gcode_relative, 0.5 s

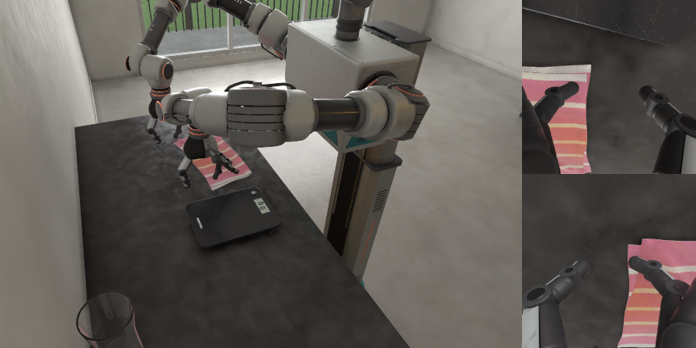R 509 -278 40, 1 0 -100, -97 -23 -1, 44, tips 0 -31 145, 23 103 129, 0 30 147, -23 102 129. L 468 -11 43, 4 1 -100, 99 15 4, 69, tips 0 45 145, 23 -100 131, 0 -42 146, -23 -102 129. Base. Camera 667 815 699, -34 -72 -60, -91 40 3

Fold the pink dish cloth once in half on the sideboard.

T1 G91 G1 X1.0 Y0.9 Z-20.6 A0.0 B0.0 C0.0 S44.3
T2 G91 G1 X2.3 Y1.2 Z-19.9 A0.0 B0.0 C0.0 S69.6
